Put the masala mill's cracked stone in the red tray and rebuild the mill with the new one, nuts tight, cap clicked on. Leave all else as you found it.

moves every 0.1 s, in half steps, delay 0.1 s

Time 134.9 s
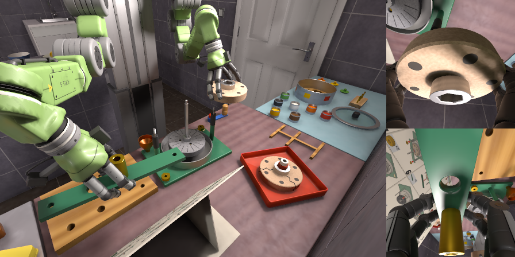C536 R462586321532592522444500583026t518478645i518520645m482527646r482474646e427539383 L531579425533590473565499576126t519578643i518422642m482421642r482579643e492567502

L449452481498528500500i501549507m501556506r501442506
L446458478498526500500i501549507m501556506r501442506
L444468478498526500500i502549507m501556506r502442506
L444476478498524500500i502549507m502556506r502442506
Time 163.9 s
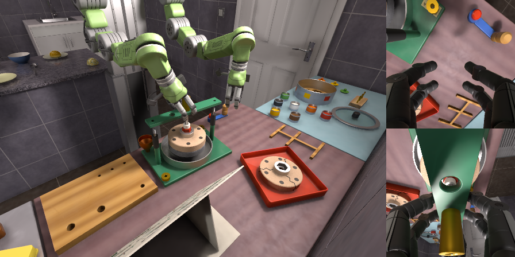C536 R495595404535591524443500582025t518478645i518520645m482527646r482474646e426549450 L546604443500600500535500594043t519529647i518471646m482471647r482529646e504561505

hold
hold
hold
hold
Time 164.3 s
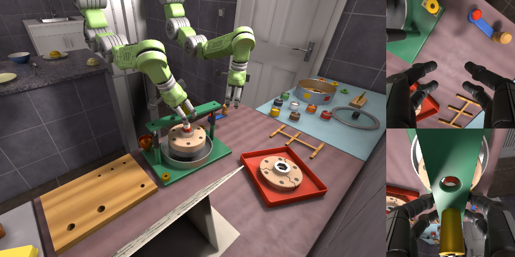C536 R494598404535591524443500582025t518478645i518520645m482527646r482474646e425551450 L546604443500600500535500594043t519529647i518471646m482471647r482529646e504561505

hold
R498496502
R498502502
R498506502
R498506504
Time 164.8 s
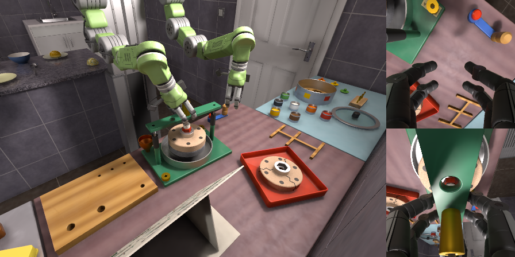C536 R495599404535591524443500582025t518478645i518520645m482527646r482474646e425552450 L546604442500600500535500594043t519529647i518471646m482471647r482529646e504561505

R496514504
R496520502
R496518502
R498508502
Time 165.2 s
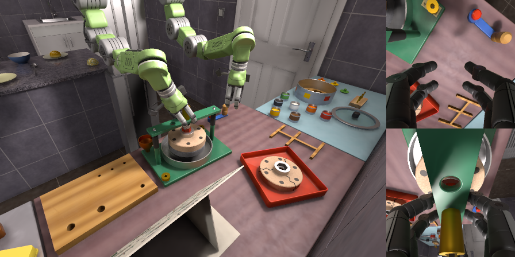C536 R495605404535591524443500582025t518478645i518520645m482527646r482474646e425554450 L546604443500600500535500594043t519529647i518471646m482471647r482529646e504561505

R498500502
hold
hold
hold
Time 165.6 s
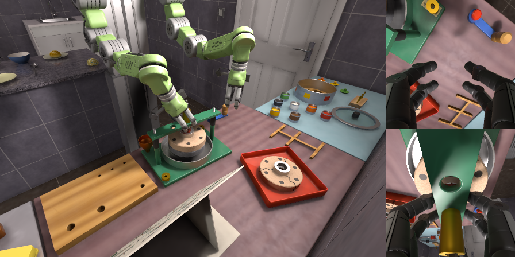C536 R495606404535591524443500582025t518478645i518520645m482527646r482474646e425555450 L546604443500600500535500594043t519529647i518471646m482471647r482529646e504561505

hold
R498498504t500506498i500491497m500483494r500517494
R498496504t500499500i500499500m500499500r500501500
Ri500501500m500501500r500499500
Rt500499500i500501500m500501500r500499500 L498498502
Rt500499500i500501500m500502500r500499500
